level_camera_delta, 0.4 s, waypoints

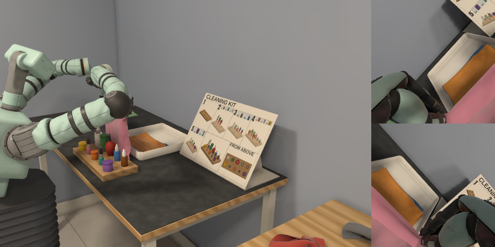R -251 451 1482, 0 100 -1, 82 0 58, 0, tips 11 32 104, 19 38 104, 3 41 105. L -359 451 1637, 0 100 0, -82 0 -58, 0, tips 11 -29 104, 15 -38 104, 4 -39 104. Base. Camera 1461, 0 32 95, 100 0 0

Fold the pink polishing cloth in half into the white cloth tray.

R508501506501501500500t503513496i497492497m500496498 L509502506500499500500t504485495i502509496m500502499 B500499500
